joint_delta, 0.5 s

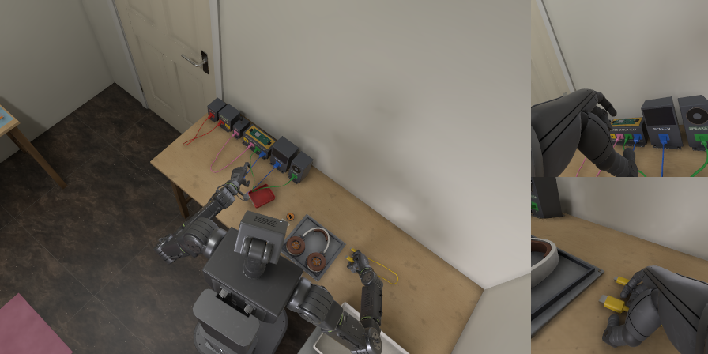R joints -1 51 -25 85 86 -27 -4, 449 -302 -2, -1 51 -86, 100 1 0, 17, tips 14 19 90, 14 60 91, 5 36 62, -8 34 56, -18 33 50. L joints -16 29 0 130 -4 -43 61, 483 268 206, 62 -24 -75, -76 -42 -50, 35, tips 13 -7 93, 13 -72 94, 5 -37 63, -8 -34 55, -18 -33 50. Torso joints 821. Base. Camera -229 -114 1700, 44 19 -88, 50 -86 7

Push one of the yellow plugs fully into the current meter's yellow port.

R500498499499500500499492t500505500i500493500 L501500500500500499500499t500500500m500500500r500500500l500500500 B500500500
